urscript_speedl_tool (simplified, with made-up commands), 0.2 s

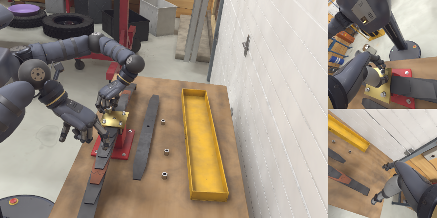R -169 572 715, 0 100 0, 100 0 -10, 96, tips 15 -12 123, 23 106 124, 6 106 125, -10 40 66, -21 39 60. L -165 744 1152, 0 100 -1, 90 1 43, 26, tips 15 -26 124, 24 -68 125, 6 -68 126, -10 -40 66, -21 -39 59. Base. Camera 892, 5 53 85, 100 -8 0

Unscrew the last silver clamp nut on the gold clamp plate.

right: speedl(in_tool([0.000, 0.000, 0.000, 0.00, 0.00, 0.00]), a=5)
right: rq_move(0)
right: set_thumb([0.000, 0.000, 0.000])
right: set_index([0.000, 0.000, 0.000])
right: set_middle([0.000, 0.000, 0.000])
right: set_ring([0.000, 0.000, 0.000])
right: set_little([0.000, 0.000, 0.000])
left: speedl(in_tool([-0.001, 0.000, -0.001, 0.03, 0.00, 2.05]), a=5)
left: rq_move(184)
left: set_thumb([0.000, 0.000, 0.000])
left: set_index([0.000, 0.000, 0.000])
left: set_middle([0.000, 0.000, 0.000])
left: set_ring([0.000, 0.000, 0.000])
left: set_little([0.000, 0.000, 0.000])
set_base([0.000, 0.000, 0.00])
